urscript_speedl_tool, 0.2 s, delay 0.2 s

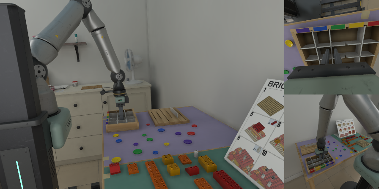R -131 329 1000, 0 100 0, -14 0 99, 15. Base. Camera 369, -1 21 98, 100 6 0

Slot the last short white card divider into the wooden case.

speedl(in_tool([-0.108, 0.014, -0.055, 0.00, 0.00, -0.42]), a=5)
rq_move(221)
set_base([0.000, 0.000, 0.00])
